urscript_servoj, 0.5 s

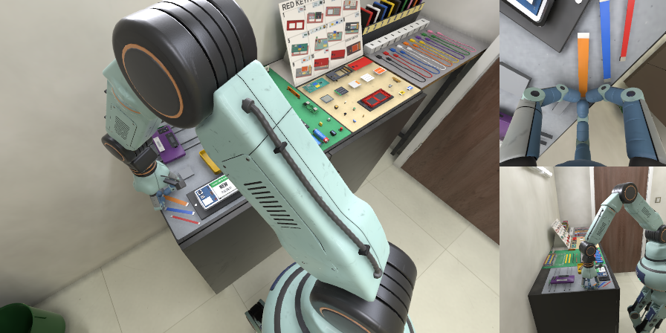R joints -22 35 103 -4 36 -71, 454 186 0, -1 0 -100, -10 99 0, 7, tips 0 -12 132, 11 7 132, -8 5 132. Torso joints 304. Camera 29 169 643, 47 -33 -82, -57 -82 0
servoj([-0.3781, 0.6173, 1.8030, -0.0620, 0.6354, -1.2477])
rq_move(242)
set_thumb([0.000, -0.012, 0.132])
set_index([0.011, 0.007, 0.132])
set_middle([-0.008, 0.005, 0.132])
set_torso([0.304])

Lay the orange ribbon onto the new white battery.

servoj([-0.3786, 0.5971, 1.8037, -0.0604, 0.6546, -1.2491])
rq_move(255)
set_thumb([0.000, -0.008, 0.131])
set_index([0.006, 0.004, 0.130])
set_middle([-0.005, 0.003, 0.130])
